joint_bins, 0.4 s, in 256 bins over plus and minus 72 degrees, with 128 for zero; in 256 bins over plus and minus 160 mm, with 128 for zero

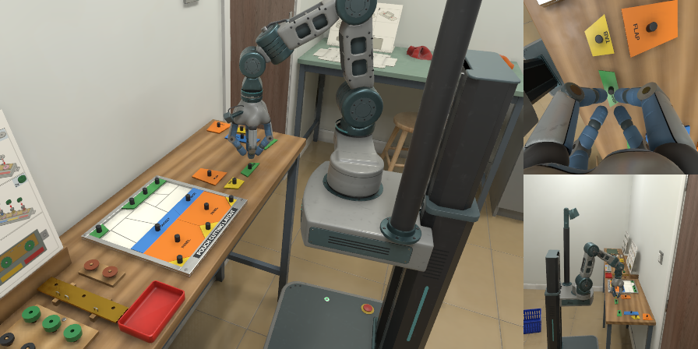R joints 82 -98 4 126 0 50 84, 368 -78 69, 0 0 -100, 39 -92 0, 22, tips 0 -20 157, 21 0 157, 0 20 158, -20 0 158. Torso joints 536. Base. Camera 66 929 634, 22 -82 -53, -96 -27 3

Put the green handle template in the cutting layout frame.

127 129 135 133 128 116 128 33 128 130 128 126 128 128 128 126 128 130 128 128 128 128 128 128
